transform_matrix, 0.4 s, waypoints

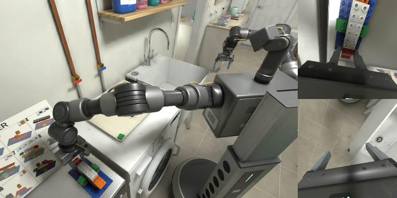R 576 -173 143, 0 0 -100, 0 100 0, 110. L -60 833 66, 0 0 -100, -73 69 0, 39. Base. Camera -460 598 733, 76 -14 -63, -15 -99 3
right matrix: -1.000 0.000 0.000 0.576 0.000 1.000 0.000 -0.173 0.000 0.000 -1.000 0.143; gripper: 0.110
left matrix: -0.689 -0.725 0.004 -0.060 -0.725 0.689 0.000 0.833 -0.003 -0.002 -1.000 0.066; gripper: 0.039
base: 0.000 0.000 0.000

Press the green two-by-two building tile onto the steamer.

right matrix: -1.000 0.000 0.000 0.576 0.000 1.000 0.000 -0.173 0.000 0.000 -1.000 0.142
left matrix: -0.783 -0.621 0.004 -0.053 -0.621 0.783 0.001 0.824 -0.003 -0.002 -1.000 0.103
